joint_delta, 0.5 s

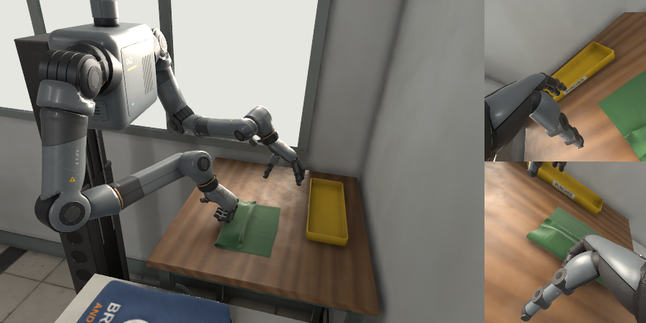R joints -4 29 -54 118 -8 -74 69, 376 -54 6, -16 16 -97, 98 -11 -18, 49, tips 49 -32 109, 23 33 95, 6 34 91, -12 32 89. L joints 13 13 -32 103 -1 -74 32, 562 85 88, 0 1 -100, -99 13 1, 96, tips 17 11 122, 29 -104 124, 6 -105 125, -18 -105 121. Torso joints 809. Base. Camera 495 -880 651, -7 88 -47, 99 10 5

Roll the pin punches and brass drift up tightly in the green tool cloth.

R557488530447559509478501t500500500i500500500m500500501r500500500 L500500500497500502500500t500500500i500500500m500500500 B500500500
